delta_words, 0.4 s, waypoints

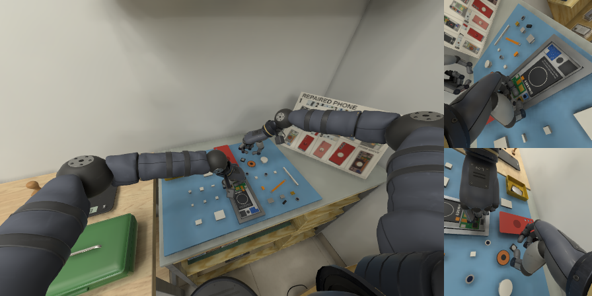R 130 490 487, 0 100 0, -98 0 20, 7, tips 17 31 106, 18 63 108, 6 43 74, -10 40 66, -21 39 60. L 41 552 356, -21 97 11, -92 -16 -36, 6, tips 18 -32 106, 18 -61 108, 7 -44 66, -10 -41 59, -22 -41 53. Base. Camera 1458, 0 68 73, 100 0 0

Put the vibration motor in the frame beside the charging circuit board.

R left 1 tipaway 0 close 1t500500500i500499500m500500500r500500500l500500500 L left 2 up 10 open 1t500500500i500500500m500501507r500500505l500500504 B500500500
